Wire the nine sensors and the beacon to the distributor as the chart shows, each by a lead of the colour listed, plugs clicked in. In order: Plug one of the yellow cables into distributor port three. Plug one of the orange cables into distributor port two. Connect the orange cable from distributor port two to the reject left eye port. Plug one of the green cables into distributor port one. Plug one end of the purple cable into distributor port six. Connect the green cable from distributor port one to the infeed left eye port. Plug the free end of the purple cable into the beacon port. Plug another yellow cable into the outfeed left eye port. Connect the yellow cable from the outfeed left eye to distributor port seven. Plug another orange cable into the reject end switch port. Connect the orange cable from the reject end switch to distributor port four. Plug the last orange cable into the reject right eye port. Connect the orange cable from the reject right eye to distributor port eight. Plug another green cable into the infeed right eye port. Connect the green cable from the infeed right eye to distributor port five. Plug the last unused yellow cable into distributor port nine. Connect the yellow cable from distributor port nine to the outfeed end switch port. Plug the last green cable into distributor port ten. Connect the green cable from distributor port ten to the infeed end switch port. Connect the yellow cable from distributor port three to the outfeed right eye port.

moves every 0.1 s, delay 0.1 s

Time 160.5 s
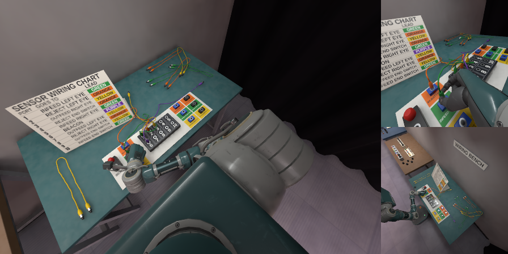C564 R421663293434573519527500596002t513535624i516559626m506545562r490543556l478542551e522633287 E456564

R501504498
R501505498
hold
hold
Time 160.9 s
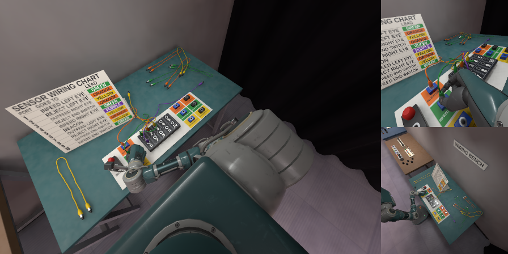C564 R421665293434573519527500596001t513535624i516559626m506545562r490543556l478542551e523633286 E456564

hold
hold
hold
hold
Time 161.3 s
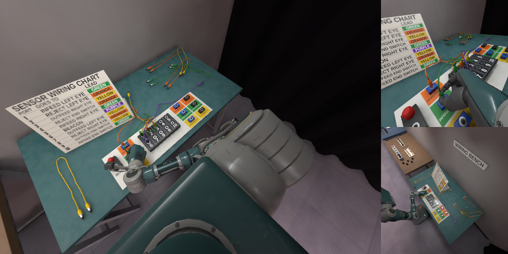C564 R421665293434573519527500596001t513535624i516559626m506545562r490543556l478542551e523633287 E456564

hold
R500501499
R500502499
hold
